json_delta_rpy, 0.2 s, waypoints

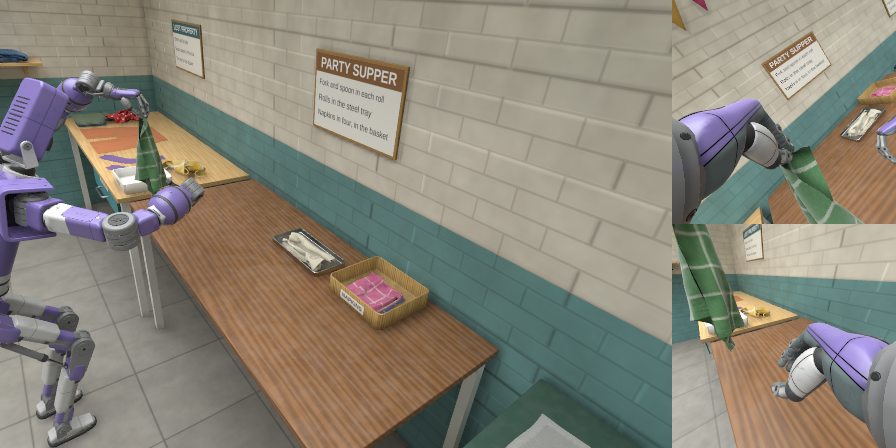R 566 -212 196, -17 57 -81, 85 50 17, 26, tips 15 26 124, 21 67 126, 4 68 125, -13 68 122. L 560 42 497, 43 -26 -87, -73 46 -50, 0, tips 14 -38 124, 22 -48 125, 3 -48 126, -12 -47 121. Base. Camera -122 -1666 937, 66 59 -46, 70 -71 7

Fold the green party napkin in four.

{"right": {"grip": 0.28, "thumb": {"thumb_x": -0.5, "thumb_y": -0.9, "thumb_z": 0.5}, "middle": {"middle_x": 0.3, "middle_y": -0.6, "middle_z": 0.5}, "ring": {"ring_x": -0.6, "ring_y": -0.2, "ring_z": 0.0}}, "left": {"position": {"x": -0.2, "y": -0.3, "z": 0.0}, "thumb": {"thumb_x": 1.9, "thumb_y": -10.0, "thumb_z": -3.2}, "index": {"index_x": -1.6, "index_y": 7.0, "index_z": -3.0}, "middle": {"middle_x": 0.8, "middle_y": 4.3, "middle_z": -2.2}, "ring": {"ring_x": 0.0, "ring_y": 0.1, "ring_z": 0.0}}, "base": {"forward": 0.0, "left": -0.2, "turn_left": 0.0}}
